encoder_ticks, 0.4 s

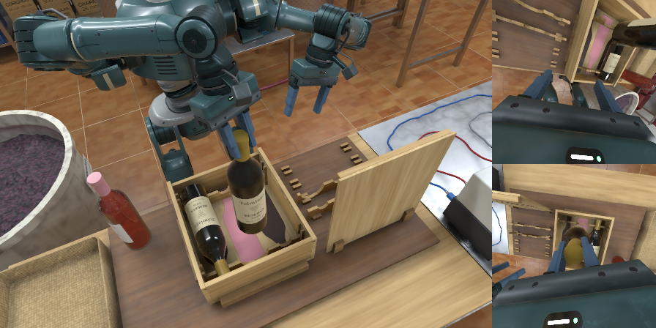R joints 127 11 -108 69 -63 82 36, 549 -24 433, 27 8 -96, 30 -95 1, 28. L joints 66 53 -41 116 95 -102 61, 413 193 318, 10 -35 -93, 1 -94 35, 81. Torso joints 463. Base. Camera 940 -157 876, -61 21 -77, 43 90 -9
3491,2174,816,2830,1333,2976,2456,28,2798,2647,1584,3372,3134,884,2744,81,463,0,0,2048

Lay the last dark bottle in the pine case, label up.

3481,2116,831,2771,1339,2982,2446,0,2797,2650,1586,3375,3136,886,2744,81,463,-3,-15,2028
